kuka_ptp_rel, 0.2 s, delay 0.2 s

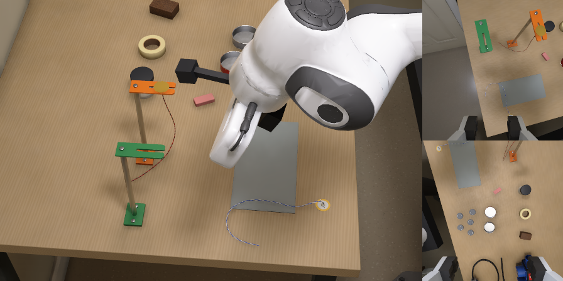R joints -40 -11 40 114 16 72 98, 587 -305 366, 5 15 -99, 97 -23 1, 80. L joints 33 -5 -6 127 -2 35 -168, 582 98 303, 35 -16 -92, -29 -96 6, 34. Camera 580 768 1099, 3 -62 -78, -100 -2 -2

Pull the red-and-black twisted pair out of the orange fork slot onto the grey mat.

R: PTP_REL {A1 0.01, A2 -0.08, A3 -0.02, A4 0.04, A5 0.05, A6 0.01, A7 -0.03}
L: PTP_REL {A1 2.10, A2 6.07, A3 -0.85, A4 -1.61, A5 -16.60, A6 -7.05, A7 19.70}
